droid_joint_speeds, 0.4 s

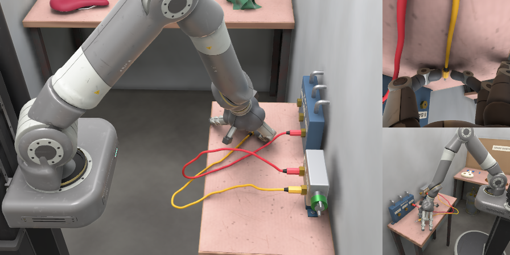R joints -12 38 22 121 -64 -5 -51, 509 349 11, 23 44 -87, -82 57 7, 18, tips 0 -22 157, 30 123 159, 0 19 160, -30 123 158. Torso joints 774. Camera 422 -754 969, -6 76 -65, 100 5 -4

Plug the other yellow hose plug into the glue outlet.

[-0.07, 0.02, -0.08, -0.02, 0.05, -0.05, -0.01, 1.00, 0.000, 0.002, -0.003, 0.000, 0.000, 0.000, 0.000, -0.012, -0.005, 0.000, 0.000, 0.000, 0.000]
